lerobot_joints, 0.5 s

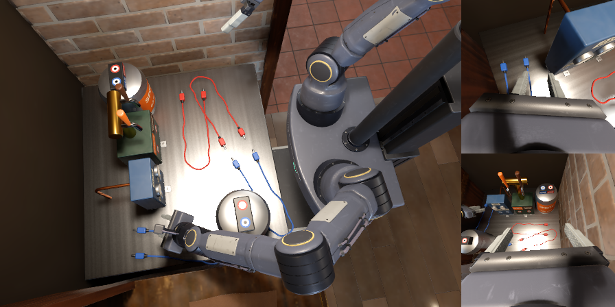R joints 44 -33 27 107 15 58 149, 370 -277 506, 67 6 -74, 9 -100 0, 110. L joints 13 45 6 96 50 7 90, 626 192 145, 59 -33 -74, -45 -89 4, 40. Torso joints 581. Base. Camera 420 304 1142, -3 -30 -95, -99 13 -1
{"right_j1.pos": 43.6, "right_j2.pos": -32.6, "right_j3.pos": 26.6, "right_j4.pos": 107.4, "right_j5.pos": 15.2, "right_j6.pos": 57.7, "right_j7.pos": 149.2, "right_grip.pos": 100, "left_j1.pos": 12.9, "left_j2.pos": 44.7, "left_j3.pos": 5.6, "left_j4.pos": 95.5, "left_j5.pos": 49.7, "left_j6.pos": 6.9, "left_j7.pos": 89.6, "left_grip.pos": 36, "t1.pos": 580.8, "forward.pos": 0.0, "left.pos": 0.0, "turn_left.pos": 0.0}

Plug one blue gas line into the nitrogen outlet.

{"right_j1.pos": 43.5, "right_j2.pos": -32.7, "right_j3.pos": 26.6, "right_j4.pos": 107.4, "right_j5.pos": 15.3, "right_j6.pos": 57.8, "right_j7.pos": 149.2, "right_grip.pos": 100, "left_j1.pos": 2.0, "left_j2.pos": 60.5, "left_j3.pos": -6.2, "left_j4.pos": 80.1, "left_j5.pos": 60.0, "left_j6.pos": -0.5, "left_j7.pos": 97.9, "left_grip.pos": 36, "t1.pos": 580.8, "forward.pos": 0.0, "left.pos": -0.1, "turn_left.pos": 0.0}
